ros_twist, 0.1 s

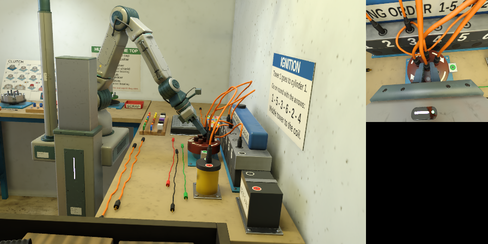R -75 -499 120, 5 -65 -76, -100 -9 1, 14. Base. Camera -1422 -523 512, 96 8 -26, 9 -99 4

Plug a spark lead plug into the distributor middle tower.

twist: {linear: {x: 0.000, y: 0.001, z: -0.041}, angular: {x: 0.00, y: 0.00, z: 0.00}}
gripper: {position: 0.000}
cmd_vel: {linear: {x: 0.000, y: 0.000}, angular: {z: 0.00}}
